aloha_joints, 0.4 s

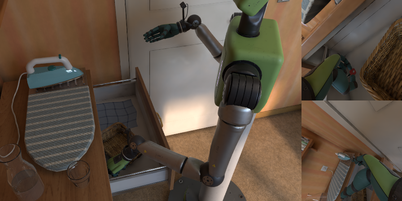R joints -6 24 26 139 59 -67 85, 452 -254 484, 47 87 -13, 81 -49 -31, 96, tips 15 -12 123, 21 106 124, 4 106 125, -13 107 122, -28 104 102. L joints 2 17 -16 92 -14 -65 56, 499 279 58, 1 0 -100, -84 -54 -1, 9, tips 18 -29 107, 18 -63 108, 6 -45 64, -10 -43 56, -22 -42 51. Camera 171 916 1175, 18 -71 -68, -97 -25 0
[0.039, 0.293, -0.286, 1.598, -0.236, -1.136, 0.979, 0.10, 0.018, -0.029, 0.107, 0.018, -0.063, 0.108, 0.006, -0.045, 0.064, -0.010, -0.043, 0.056, -0.022, -0.042, 0.051, -0.111, 0.427, 0.447, 2.423, 1.032, -1.165, 1.486, 1.00, 0.015, -0.012, 0.123, 0.021, 0.106, 0.124, 0.004, 0.106, 0.125, -0.013, 0.107, 0.122, -0.028, 0.104, 0.102]

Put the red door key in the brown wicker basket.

[-0.022, 0.303, -0.306, 1.815, -0.238, -1.301, 0.965, 0.00, 0.017, -0.037, 0.103, 0.020, -0.054, 0.103, 0.006, -0.045, 0.063, -0.011, -0.043, 0.056, -0.022, -0.042, 0.051, -0.110, 0.427, 0.447, 2.423, 1.031, -1.165, 1.487, 1.00, 0.015, -0.012, 0.123, 0.021, 0.106, 0.124, 0.004, 0.106, 0.125, -0.013, 0.107, 0.122, -0.028, 0.104, 0.102]
